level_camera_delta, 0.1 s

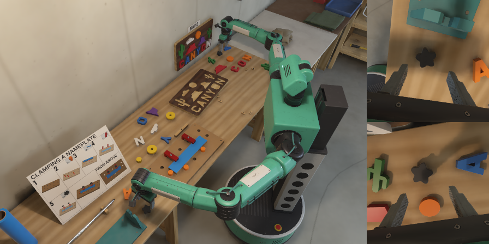R 303 1317 1919, -1 100 0, 60 1 80, 73. L -182 1311 655, -1 100 0, -82 -1 57, 69. Base. Camera 1397, 0 75 66, 100 0 0

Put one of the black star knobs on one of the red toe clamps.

R499501500500500501501 L501500499500500500500 B500500500
